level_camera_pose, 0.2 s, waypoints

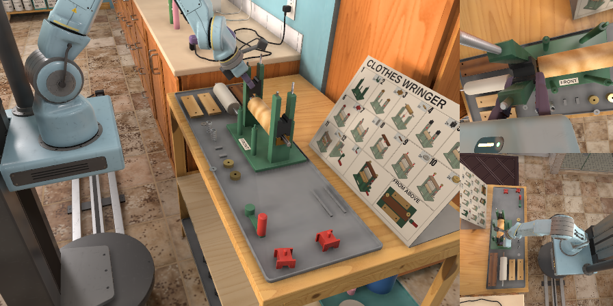R 61 474 1007, 55 82 17, 32 -1 -95, 33. Base. Camera 644, 0 58 81, 100 -1 0
R515618502555582517532499405033 B500500500

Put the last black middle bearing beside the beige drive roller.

R515623502555582518532499405025
